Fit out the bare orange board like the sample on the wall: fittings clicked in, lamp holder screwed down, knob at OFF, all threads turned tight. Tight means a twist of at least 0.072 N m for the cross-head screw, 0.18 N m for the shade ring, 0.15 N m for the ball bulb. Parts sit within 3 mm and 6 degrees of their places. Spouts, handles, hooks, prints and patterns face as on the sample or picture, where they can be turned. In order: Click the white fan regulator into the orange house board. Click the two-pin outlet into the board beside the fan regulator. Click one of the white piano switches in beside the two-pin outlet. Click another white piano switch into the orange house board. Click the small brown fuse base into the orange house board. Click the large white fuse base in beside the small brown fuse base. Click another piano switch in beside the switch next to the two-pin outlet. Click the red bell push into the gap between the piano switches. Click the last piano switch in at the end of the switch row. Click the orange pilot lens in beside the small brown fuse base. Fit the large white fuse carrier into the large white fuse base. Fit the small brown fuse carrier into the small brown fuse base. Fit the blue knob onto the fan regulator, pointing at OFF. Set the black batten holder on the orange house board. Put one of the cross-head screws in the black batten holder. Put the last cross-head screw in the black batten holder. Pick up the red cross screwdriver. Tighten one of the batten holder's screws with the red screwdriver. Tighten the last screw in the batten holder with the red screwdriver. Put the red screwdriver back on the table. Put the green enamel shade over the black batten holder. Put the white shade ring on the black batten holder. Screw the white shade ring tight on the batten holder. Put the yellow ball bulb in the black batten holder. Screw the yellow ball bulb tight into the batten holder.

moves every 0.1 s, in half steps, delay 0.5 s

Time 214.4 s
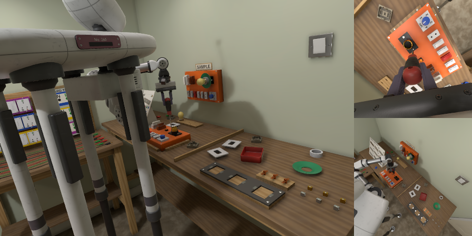C515 R475556559500600501402500479031e387507542

R501506498500618500500e499506502
R502506501498618499500e500500500
R500506500497620501500e500500500
R501506498500620500500e499498497
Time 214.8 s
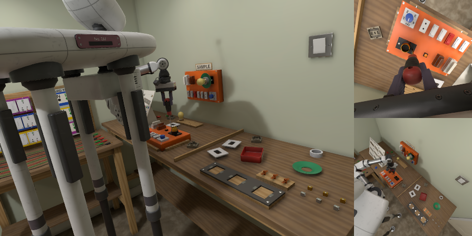C515 R475556559500600501414499550031e388516547

R501506498500620500500e499508502
R501506498500618500500e498500499
R501506498500620500500e500512504
R498506499500620500500e497508501
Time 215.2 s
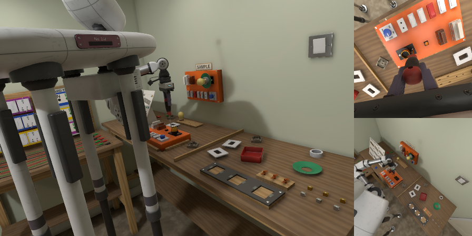C515 R476556559500600501470499595031e388516547

R498506499500620500500e496508500
R498506499500618500500e496502498
R500506500500618500500e499496497
R500506500499620502500e499504502
